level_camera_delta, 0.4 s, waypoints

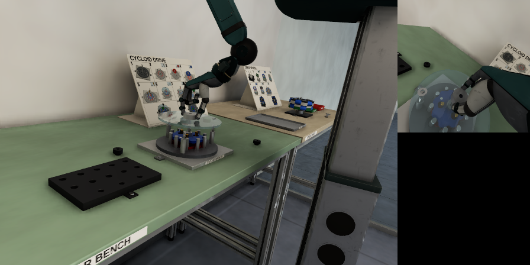R -5 175 823, -13 98 -16, -85 -3 53, 23, tips 15 20 124, 16 72 126, 6 45 63. Base. Camera 297, 3 27 96, 99 -12 0

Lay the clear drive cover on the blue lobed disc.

R499514500501499500485t501516497i502484497m500500500 B500500500
